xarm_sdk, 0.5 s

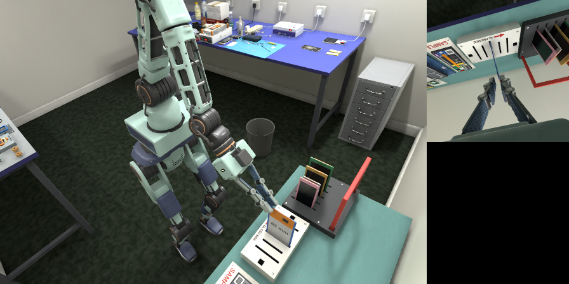R 534 -33 163, 73 4 -68, -7 100 -1, 14. Base. Camera 733 -361 746, -57 47 -67, 71 70 -10
arm.set_servo_cartesian([533.9, -32.9, 163.0, -179.0, 47.1, -175.3])
arm.set_gripper_position(86)
base.move(0.0, 0.0, 0.0)

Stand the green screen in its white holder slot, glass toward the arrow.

arm.set_servo_cartesian([524.4, 21.4, 202.9, -142.1, 29.6, -119.4])
